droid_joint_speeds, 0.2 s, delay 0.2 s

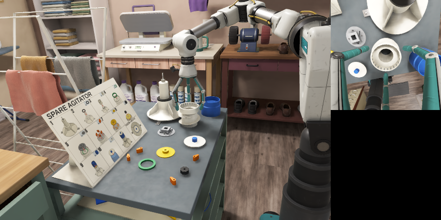R joints 117 56 -125 104 -82 71 -2, 500 -254 100, 0 0 -100, -71 -71 0, 110, tips 0 -61 200, 53 31 200, -53 31 200. Torso joints 284. Base. Camera 214 843 586, 32 -86 -41, -95 -32 -7

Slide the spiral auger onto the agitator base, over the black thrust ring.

[-0.01, 0.00, 0.00, -0.01, 0.00, -0.01, -0.01, 0.37, 0.000, 0.006, 0.000, 0.000, 0.000, 0.000, 0.000, 0.000, 0.000, 0.000, 0.000, 0.000, 0.00]
